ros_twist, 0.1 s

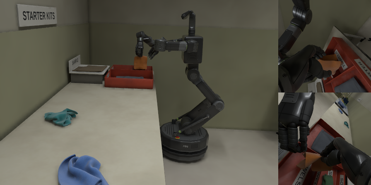R 487 -12 222, 0 0 -100, -5 100 0, 0, tips 12 34 124, 22 47 124, 3 51 127, -13 48 122, -28 49 109. L 384 -4 209, 57 4 -82, -6 100 0, 60, tips 15 -9 124, 21 -84 125, 4 -84 125, -13 -85 122, -27 -87 109. Base. Camera 319 2493 602, 7 -95 -29, -100 -8 4

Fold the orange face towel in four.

right_twist: {linear: {x: 0.000, y: 0.000, z: 0.000}, angular: {x: 0.00, y: 0.00, z: 0.00}}
right_gripper: {position: 0.000}
right_thumb: {thumb_x: 0.000, thumb_y: 0.000, thumb_z: 0.000}
right_index: {index_x: 0.000, index_y: 0.000, index_z: 0.000}
right_middle: {middle_x: 0.000, middle_y: 0.000, middle_z: 0.000}
right_ring: {ring_x: 0.000, ring_y: 0.000, ring_z: 0.000}
right_little: {little_x: 0.000, little_y: 0.000, little_z: 0.000}
left_twist: {linear: {x: 0.014, y: -0.101, z: -0.014}, angular: {x: -0.01, y: -0.14, z: 0.01}}
left_gripper: {position: 0.060}
left_thumb: {thumb_x: 0.000, thumb_y: 0.000, thumb_z: 0.000}
left_index: {index_x: 0.000, index_y: 0.000, index_z: 0.000}
left_middle: {middle_x: 0.000, middle_y: 0.000, middle_z: 0.000}
left_ring: {ring_x: 0.000, ring_y: 0.000, ring_z: 0.000}
left_little: {little_x: 0.000, little_y: 0.000, little_z: 0.000}
cmd_vel: {linear: {x: 0.000, y: 0.000}, angular: {z: 0.00}}
